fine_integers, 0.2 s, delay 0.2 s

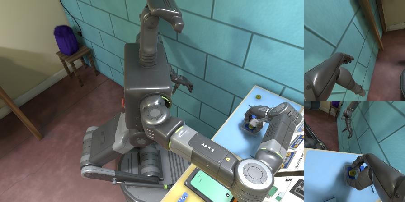R 460 -145 850, 0 -1 -100, -14 99 -1, 36, tips 15 21 124, 24 72 125, 6 72 126, -10 40 66, -21 39 60. L 238 324 611, 0 0 -100, -100 0 0, 96, tips 15 12 123, 21 -106 124, 4 -106 125, -13 -107 122, -28 -104 102. Base. Camera 51 -672 1688, -1 66 -75, 99 -8 -9
46030,-14488,85045,-2171,31324,-96,3624,1508,2092,12439,2412,7198,12544,588,7233,12552,-995,4049,6570,-2116,3896,5960,23795,32418,61076,22213,-22190,-4,9600,1501,1202,12307,2111,-10568,12423,398,-10622,12529,-1255,-10688,12155,-2816,-10437,10222,0,0,0

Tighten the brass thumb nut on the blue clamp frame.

46038,-14483,85094,-16344,26853,-91,3655,1494,2103,12439,2411,7203,12542,587,7324,12559,-998,4055,6566,-2089,3889,5966,23839,32456,61054,22208,-22183,20,9600,1502,1198,12309,2111,-10565,12424,398,-10618,12530,-1256,-10691,12154,-2816,-10435,10223,-13,-4,-1
